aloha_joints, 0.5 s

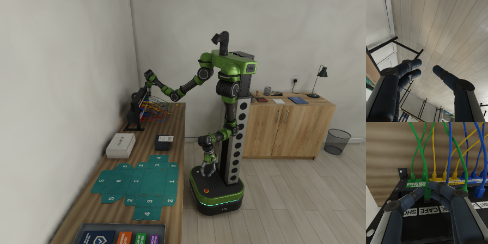R joints 37 43 84 -29 -105 -129, 552 -621 981, 10 9 -99, 18 98 10, 7, tips 0 -12 145, 12 11 147, -12 13 147. L joints 33 -23 128 -28 -110 -35, 281 427 750, 33 34 -88, -94 6 -33, 22, tips 0 20 146, 12 -19 147, -12 -19 147. Torso joints 536. Base. Camera 679 1414 1706, -21 -86 -46, -97 24 -1
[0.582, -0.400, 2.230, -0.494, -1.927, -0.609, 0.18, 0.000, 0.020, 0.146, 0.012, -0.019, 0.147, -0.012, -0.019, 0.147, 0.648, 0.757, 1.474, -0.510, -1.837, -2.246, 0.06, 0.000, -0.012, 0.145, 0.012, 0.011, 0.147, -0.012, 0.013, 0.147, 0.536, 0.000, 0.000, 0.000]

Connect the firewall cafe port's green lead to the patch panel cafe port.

[0.580, -0.399, 2.229, -0.495, -1.928, -0.608, 0.17, 0.000, 0.020, 0.146, 0.012, -0.019, 0.147, -0.012, -0.019, 0.147, 0.642, 0.779, 1.430, -0.510, -1.820, -2.230, 0.00, 0.000, -0.004, 0.141, 0.012, 0.004, 0.144, -0.012, 0.005, 0.145, 0.536, 0.000, 0.000, 0.000]
